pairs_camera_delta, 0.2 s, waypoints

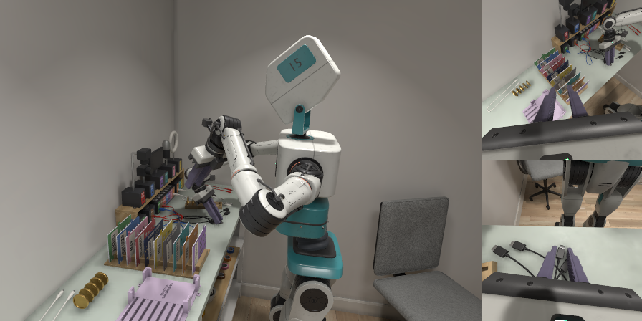R -108 287 1625, 50 86 7, -31 25 -92, 26. L -155 74 1103, -46 65 60, 68 -18 71, 30. Base. Camera 767, 5 -96 -29

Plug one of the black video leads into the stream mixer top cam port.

R: position x=-6 y=-1 z=+4 rotation rx=+0.3 ry=+0.2 rz=-0.4 | L: position x=+0 y=+0 z=+0 | base forward=+0 left=+0 turn_left=+0.0
